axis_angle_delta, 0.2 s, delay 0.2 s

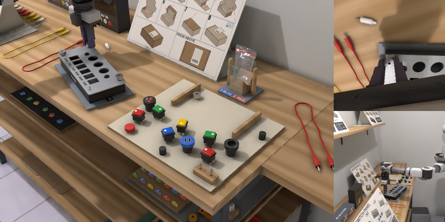R 746 237 68, -1 0 -100, -8 -100 0, 20. Base. Camera -36 -823 736, 59 54 -60, 66 -75 -4

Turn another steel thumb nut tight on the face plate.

position: 0.1 0.0 0.0; rotation: 0.00 0.00 -1.00 4.0; gripper: 3.5
